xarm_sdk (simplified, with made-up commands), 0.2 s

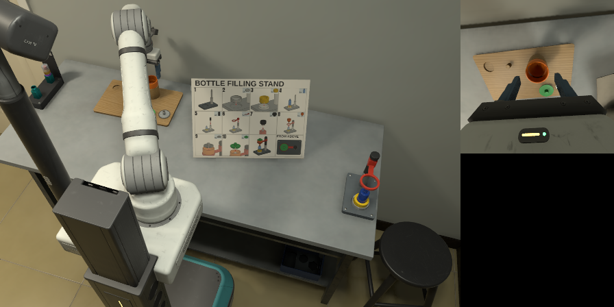R 644 293 131, 0 0 -100, 3 -100 0, 71. Base. Camera -490 -409 1246, 59 19 -78, 31 -95 1
arm.set_servo_cartesian([644.2, 293.3, 130.8, -179.8, 0.0, 1.9])
arm.set_gripper_position(552)
base.move(0.0, 0.0, 0.0)

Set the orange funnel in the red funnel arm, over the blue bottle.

arm.set_servo_cartesian([645.4, 293.0, 127.5, -179.7, -0.1, 1.8])
base.move(0.1, 0.0, 0.0)
